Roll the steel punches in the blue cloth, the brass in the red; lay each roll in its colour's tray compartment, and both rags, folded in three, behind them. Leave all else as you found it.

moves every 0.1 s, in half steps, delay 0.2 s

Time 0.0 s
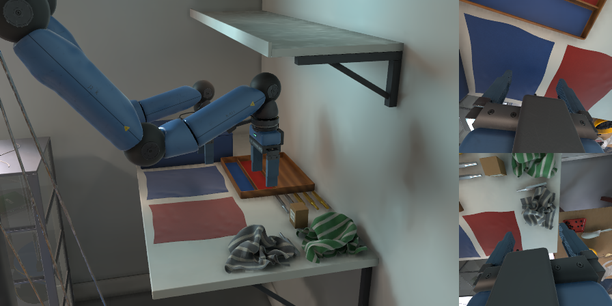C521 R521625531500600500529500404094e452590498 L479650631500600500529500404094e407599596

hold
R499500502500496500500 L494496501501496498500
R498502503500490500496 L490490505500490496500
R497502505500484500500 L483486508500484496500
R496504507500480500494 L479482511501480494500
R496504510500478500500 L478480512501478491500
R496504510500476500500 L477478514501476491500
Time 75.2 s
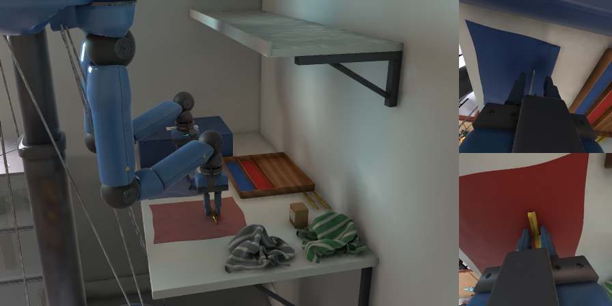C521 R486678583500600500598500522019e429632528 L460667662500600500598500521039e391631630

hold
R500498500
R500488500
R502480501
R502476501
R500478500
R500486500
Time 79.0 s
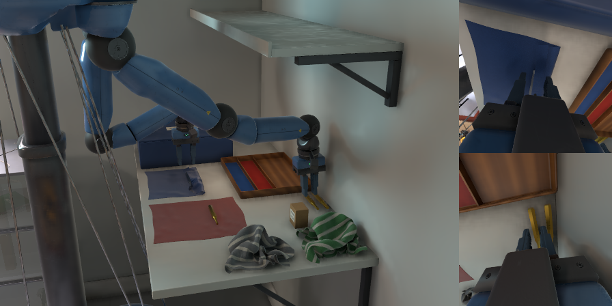C521 R565673605507600501597493522022e493597566 L460667662500600500598500521039e391631630

R500512500
R500514500
R500514500
R500514500
R500514500
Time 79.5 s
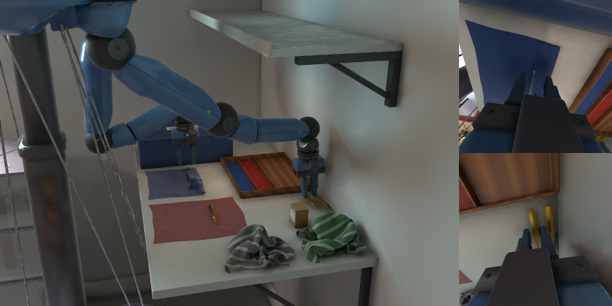C521 R565676605507600501597493522022e494596566 L460667662500600500598500521039e391631630

R500510500
R500506500
hold
hold
R500500500500500500495
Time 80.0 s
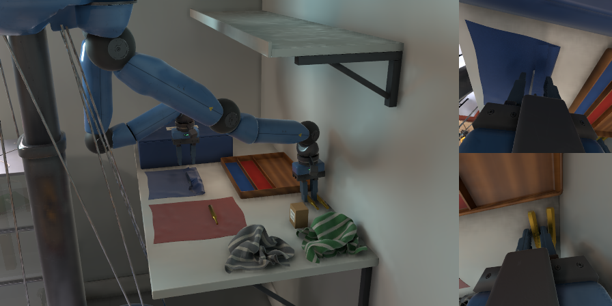C521 R565679605507600501597493522022e495594567 L460667662500600500598500521039e391631630

hold
hold
hold
R500500500500500500493
hold
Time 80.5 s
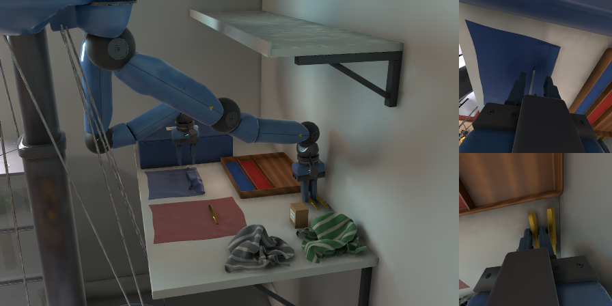C521 R565679605507600501597493522017e495594567 L460667662500600500598500521039e391631630

R500500500500500500494
hold
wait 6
R498490499
R497478498
R497472498
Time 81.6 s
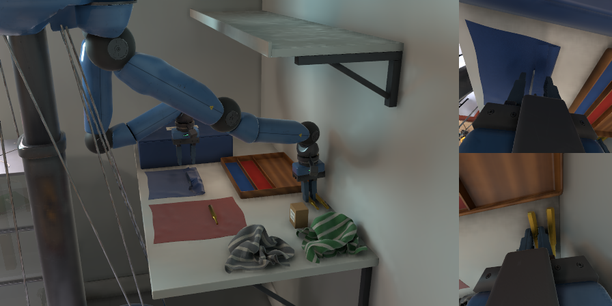C521 R565678605507600501597493522014e495595567 L460667662500600500598500521039e391631630

R495472497
R487476494
R476480492
R464482489
R452482486
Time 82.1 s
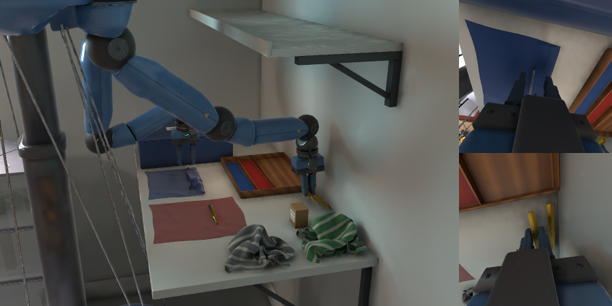C521 R562671604507600501597493522014e489603564 L460667662500600500598500521039e391631630

R435486483
R425488481
R415490477
R408492478
R404496476
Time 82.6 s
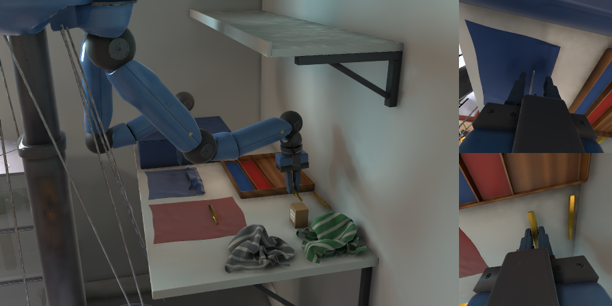C521 R547668600508600501597492522014e472618556 L460667662500600500598500521039e391631630

R403500477
R403502477
R403504474
R403506474
R403506474
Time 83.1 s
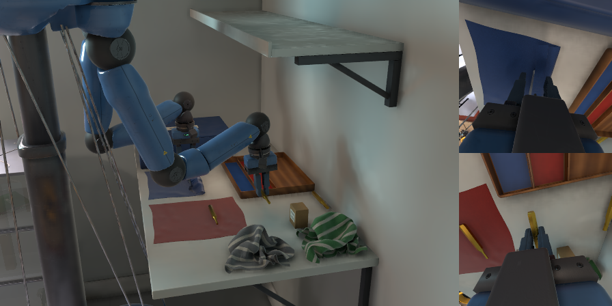C521 R518668592508600501597492522014e451628545 L460667662500600500598500521039e391631630

R405508474
R409510476
R415510477
R426510479
R437510484
